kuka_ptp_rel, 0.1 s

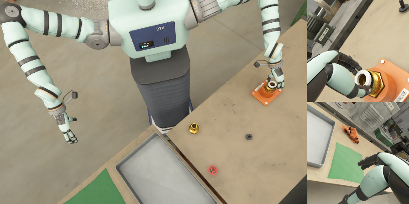R joints -1 133 -20 125 91 -21 52, 376 -413 341, 0 0 -100, 100 0 0, 81, tips 13 -10 103, 18 89 104, 3 90 105. L joints -44 74 6 108 46 -34 57, 240 562 105, -3 2 -100, -93 -36 2, 35, tips 13 -16 105, 17 -64 105, 3 -64 105. Torso joints 371. Base. Camera 692 11 1112, -43 -8 -90, 15 98 -16

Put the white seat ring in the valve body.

L: PTP_REL {A1 0.28, A2 -0.11, A3 -0.21, A4 -0.07, A5 -0.07, A6 -0.11, A7 0.01}
L: GRIP(20.4)
L: SET_thumb({thumb_x -1.0, thumb_y 1.1, thumb_z -0.1})
